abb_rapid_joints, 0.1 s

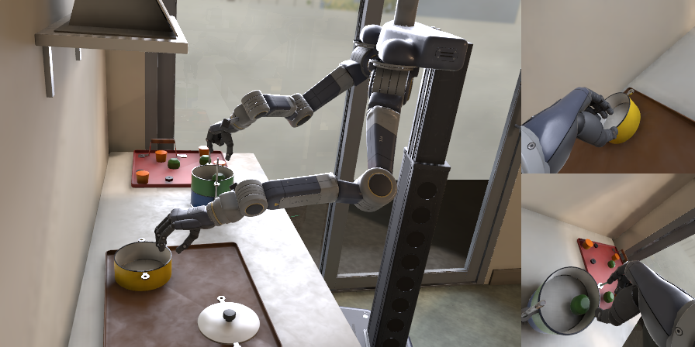R joints -21 56 -48 59 -7 -107 79, 549 40 172, 2 -20 -98, 85 -51 13, 36, tips 15 12 124, 15 81 126, 6 44 74, -10 40 66, -21 39 60. L joints 75 45 -69 62 67 -28 -30, 591 495 86, 37 2 -93, -93 -7 -37, 24, tips 15 -27 124, 21 -67 126, 4 -66 125, -13 -67 122, -28 -69 109. Torso joints 673. Base. Camera 353 1508 706, 4 -93 -37, -99 -7 9
T_ROB_R: MoveAbsJ [-20.9,55.6,-48.3,59.4,-7.4,-106.7,78.7], vmax, fine, tool0;
T_ROB_R: g_MoveTo 35.8;
T_ROB_R: Set_thumb [15.4,11.7,124.3];
T_ROB_R: Set_index [14.8,81.3,125.5];
T_ROB_R: Set_middle [6.5,43.5,74.1];
T_ROB_R: Set_ring [-9.7,40.2,65.5];
T_ROB_R: Set_little [-21.4,39.0,59.7];
T_ROB_L: MoveAbsJ [74.6,44.8,-69.1,62.4,67.4,-28.2,-30.4], vmax, fine, tool0;
T_ROB_L: g_MoveTo 24.4;
T_ROB_L: Set_thumb [14.8,-27.0,124.2];
T_ROB_L: Set_index [21.2,-66.6,125.9];
T_ROB_L: Set_middle [4.1,-66.2,125.2];
T_ROB_L: Set_ring [-12.7,-66.8,121.7];
T_ROB_L: Set_little [-27.6,-68.8,109.3];
Set_torso [673.3];
Set_base [0.0,0.0,0.0];

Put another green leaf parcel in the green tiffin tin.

T_ROB_R: MoveAbsJ [-16.2,57.6,-46.1,65.9,-6.9,-108.6,74.9], vmax, fine, tool0;
T_ROB_R: Set_thumb [15.5,12.5,124.3];
T_ROB_R: Set_index [14.8,80.7,125.5];
T_ROB_R: Set_middle [6.5,43.5,73.4];
T_ROB_R: Set_ring [-9.7,40.2,65.7];
T_ROB_R: Set_little [-21.0,39.1,59.0];
T_ROB_L: MoveAbsJ [74.5,44.8,-69.1,62.4,67.3,-28.2,-30.4], vmax, fine, tool0;
T_ROB_L: g_MoveTo 24.2;
T_ROB_L: Set_thumb [14.8,-27.1,124.2];
T_ROB_L: Set_index [21.1,-67.3,125.8];
T_ROB_L: Set_middle [4.1,-66.3,125.2];
T_ROB_L: Set_little [-27.7,-69.1,109.2];
Set_base [0.0,-0.1,0.0];
